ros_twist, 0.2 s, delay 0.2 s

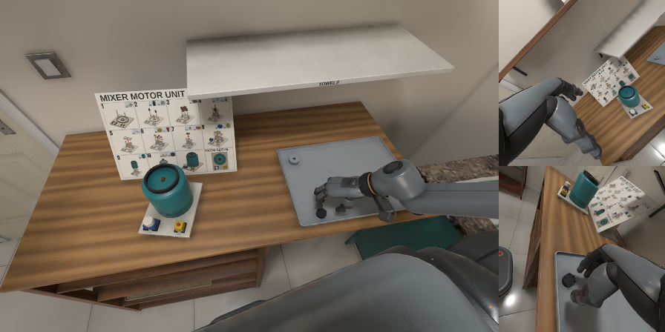R 332 -365 960, -1 0 -100, 71 70 -1, 37, tips 17 20 124, 26 73 124, 6 73 124, -13 40 67. L 391 327 1482, 0 1 -100, -94 34 0, 96, tips 17 13 122, 29 -106 123, 6 -107 125, -18 -107 121. Base. Head -20 54. Camera 120 -25 1590, 56 -20 -80, -34 -94 0

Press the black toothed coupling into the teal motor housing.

right_twist: {linear: {x: 0.002, y: 0.040, z: -0.052}, angular: {x: -0.01, y: -0.02, z: -0.02}}
right_gripper: {position: 0.036}
right_thumb: {thumb_x: 0.000, thumb_y: 0.000, thumb_z: 0.000}
right_index: {index_x: 0.000, index_y: 0.000, index_z: 0.000}
right_middle: {middle_x: 0.000, middle_y: 0.000, middle_z: 0.000}
right_ring: {ring_x: 0.000, ring_y: 0.000, ring_z: 0.000}
left_twist: {linear: {x: 0.000, y: 0.000, z: 0.000}, angular: {x: 0.00, y: 0.00, z: 0.00}}
left_gripper: {position: 0.096}
left_thumb: {thumb_x: 0.000, thumb_y: 0.000, thumb_z: 0.000}
left_index: {index_x: 0.000, index_y: 0.000, index_z: 0.000}
left_middle: {middle_x: 0.000, middle_y: 0.000, middle_z: 0.000}
left_ring: {ring_x: 0.000, ring_y: 0.000, ring_z: 0.000}
cmd_vel: {linear: {x: 0.000, y: 0.000}, angular: {z: 0.00}}
head: {pan: 0.00, tilt: 0.00}
